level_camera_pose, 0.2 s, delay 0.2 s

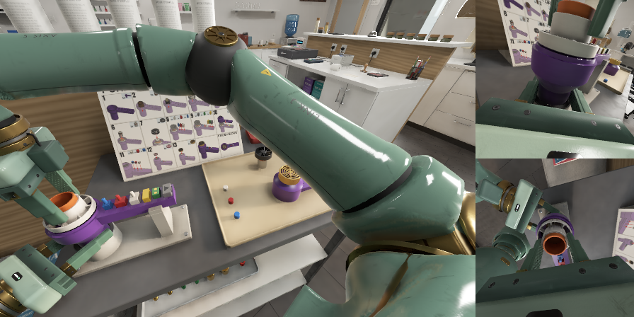R -303 247 182, 1 100 -1, -35 1 94, 47. L -302 343 187, 41 8 91, 91 0 -42, 53. Base. Head -42 39. Camera 409, 0 62 78, 100 0 0
R424562295501600499465501594047 L425586297541508591591500458053 B500500500 E500500

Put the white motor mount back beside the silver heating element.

R424563296501600499465501594037 L424586297542509591591500458044 E501500
